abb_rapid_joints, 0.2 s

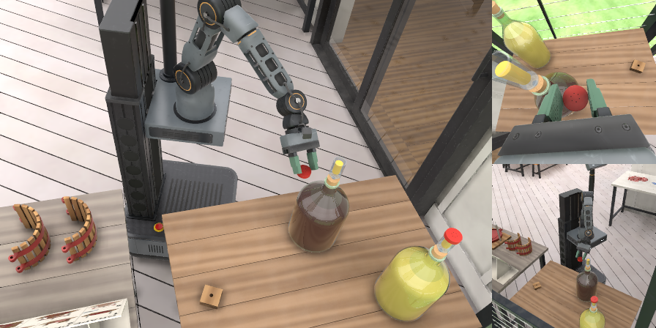R joints 38 11 113 -76 23 -88, 432 -380 1054, 33 -73 -60, -91 -42 1, 42. Torso joints 463. Base. Camera 231 -1204 2057, 2 63 -78, 99 7 9
MoveAbsJ [37.9,11.2,113.3,-76.2,22.9,-88.2], vmax, fine, tool0;
g_MoveTo 41.8;
Set_torso [463.1];
Set_base [0.0,0.0,0.0];

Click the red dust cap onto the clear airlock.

MoveAbsJ [33.3,7.2,111.2,-64.4,26.7,-99.8], vmax, fine, tool0;
g_MoveTo 38.5;
Set_base [0.2,0.0,0.0];
